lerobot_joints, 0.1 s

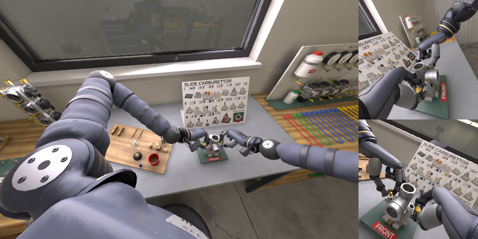R joints 94 25 -131 97 -24 -5 137, 517 26 83, -6 36 -93, 63 73 24, 10, tips 14 35 123, 24 60 124, 6 60 124, -10 40 60, -21 40 54. L joints 87 52 -129 126 -8 -41 122, 451 103 84, 13 -38 -91, -94 25 -23, 6, tips 20 -37 123, 24 -57 124, 5 -60 123, -10 -41 57, -21 -41 52. Torso joints 722. Base. Head 32 48. Camera 115 42 632, 57 36 -74, 54 -84 0
{"right_j1.pos": 94.1, "right_j2.pos": 24.6, "right_j3.pos": -130.6, "right_j4.pos": 96.7, "right_j5.pos": -24.4, "right_j6.pos": -5.0, "right_j7.pos": 136.8, "right_grip.pos": 11, "right_thumb_x.pos": 14.0, "right_thumb_y.pos": 34.7, "right_thumb_z.pos": 123.2, "right_index_x.pos": 23.7, "right_index_y.pos": 60.0, "right_index_z.pos": 124.4, "right_middle_x.pos": 5.8, "right_middle_y.pos": 60.1, "right_middle_z.pos": 124.4, "right_ring_x.pos": -9.8, "right_ring_y.pos": 40.2, "right_ring_z.pos": 59.7, "right_little_x.pos": -20.9, "right_little_y.pos": 39.9, "right_little_z.pos": 54.0, "left_j1.pos": 87.4, "left_j2.pos": 51.6, "left_j3.pos": -129.3, "left_j4.pos": 126.3, "left_j5.pos": -7.9, "left_j6.pos": -40.9, "left_j7.pos": 121.6, "left_grip.pos": 7, "left_thumb_x.pos": 19.5, "left_thumb_y.pos": -37.2, "left_thumb_z.pos": 122.8, "left_index_x.pos": 24.3, "left_index_y.pos": -57.3, "left_index_z.pos": 124.0, "left_middle_x.pos": 4.7, "left_middle_y.pos": -59.7, "left_middle_z.pos": 123.4, "left_ring_x.pos": -9.8, "left_ring_y.pos": -41.5, "left_ring_z.pos": 57.2, "left_little_x.pos": -21.5, "left_little_y.pos": -40.8, "left_little_z.pos": 52.0, "t1.pos": 722.1, "forward.pos": 0.0, "left.pos": 0.0, "turn_left.pos": 0.0, "pan.pos": 32.4, "tilt.pos": 48.0}

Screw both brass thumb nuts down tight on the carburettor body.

{"right_j1.pos": 97.4, "right_j2.pos": 21.9, "right_j3.pos": -135.7, "right_j4.pos": 102.6, "right_j5.pos": -13.5, "right_j6.pos": -20.0, "right_j7.pos": 136.9, "right_grip.pos": 0, "right_thumb_x.pos": 17.4, "right_thumb_y.pos": 51.6, "right_thumb_z.pos": 116.7, "right_index_x.pos": 22.2, "right_index_y.pos": 51.4, "right_index_z.pos": 121.4, "right_middle_x.pos": 5.3, "right_middle_y.pos": 50.5, "right_middle_z.pos": 119.8, "right_ring_x.pos": -9.8, "right_ring_y.pos": 40.7, "right_ring_z.pos": 57.9, "right_little_x.pos": -20.9, "right_little_y.pos": 40.4, "right_little_z.pos": 52.0, "left_j1.pos": 88.0, "left_j2.pos": 54.2, "left_j3.pos": -127.9, "left_j4.pos": 121.7, "left_j5.pos": -7.9, "left_j6.pos": -24.5, "left_j7.pos": 114.2, "left_grip.pos": 0, "left_thumb_x.pos": 16.0, "left_thumb_y.pos": -42.0, "left_thumb_z.pos": 121.3, "left_index_x.pos": 22.8, "left_index_y.pos": -57.5, "left_index_z.pos": 123.9, "left_middle_x.pos": 5.7, "left_middle_y.pos": -58.1, "left_middle_z.pos": 123.8, "left_ring_x.pos": -9.8, "left_ring_y.pos": -42.4, "left_ring_z.pos": 55.4, "left_little_x.pos": -21.3, "left_little_y.pos": -41.1, "left_little_z.pos": 51.3, "t1.pos": 723.0, "forward.pos": 0.0, "left.pos": 0.0, "turn_left.pos": 0.0, "pan.pos": 32.4, "tilt.pos": 48.0}
